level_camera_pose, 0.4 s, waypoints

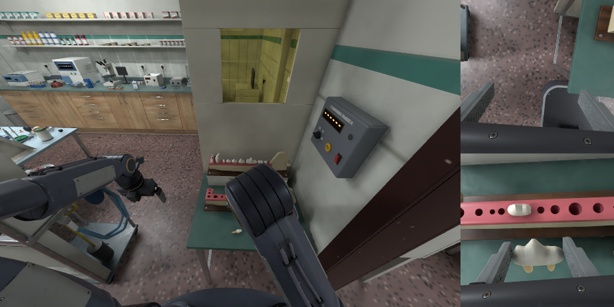R 44 673 443, 0 87 50, 100 -1 1, 65. L -325 526 368, 0 98 17, 100 0 -1, 110. Base. Camera 789, 0 62 78, 100 0 0
R511668361500587550600499501065 L419631342500598517600500499110 B500500500

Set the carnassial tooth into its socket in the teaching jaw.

R528659369501552586600500499061
